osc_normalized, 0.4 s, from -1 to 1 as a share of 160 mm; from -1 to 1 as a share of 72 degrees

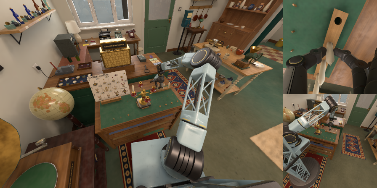R 813 -129 92, 0 0 -100, 90 43 0, 13, tips 0 -19 175, 30 117 164, 0 17 177, -30 115 165. Base. Head -8 49. Camera 18 192 909, 65 -9 -75, -14 -99 0

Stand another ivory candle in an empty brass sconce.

[0.002, 0.001, 0.151, 0.000, 0.000, 0.000, 1.00, 0.000, 0.000, 0.000, 0.000, -0.042, 0.028, 0.000, 0.000, 0.000, 0.000, -0.057, 0.036, 0.000, 0.000, 0.000, 0.000, 0.000]
